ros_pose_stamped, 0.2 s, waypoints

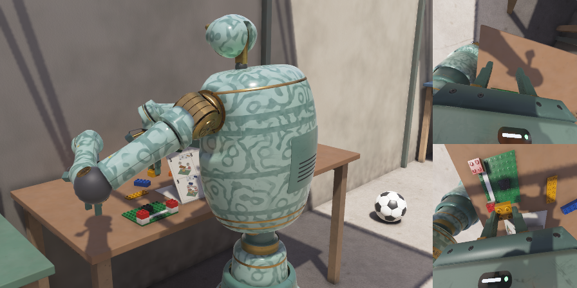R 413 45 159, -1 0 -100, 98 -19 -1, 31. L 417 324 111, -1 1 -100, 98 -18 -1, 51. Base. Camera -646 1155 692, 55 -78 -28, -82 -57 -1
right_pose: {position: {x: 0.4128, y: 0.0453, z: 0.1588}, orientation: {x: -0.771, y: -0.636, z: 0.006, w: 0.002}}
right_gripper: {position: 0.0305}
left_pose: {position: {x: 0.4170, y: 0.3243, z: 0.1114}, orientation: {x: -0.769, y: -0.640, z: 0.000, w: 0.004}}
left_gripper: {position: 0.0505}
base: {forward: 0.0000, left: 0.0000, turn_left: 0.000}

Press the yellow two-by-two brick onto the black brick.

right_pose: {position: {x: 0.4184, y: 0.0653, z: 0.1113}, orientation: {x: -0.771, y: -0.637, z: 0.001, w: 0.003}}
right_gripper: {position: 0.0215}
left_pose: {position: {x: 0.4170, y: 0.3242, z: 0.1118}, orientation: {x: -0.768, y: -0.640, z: 0.000, w: 0.004}}
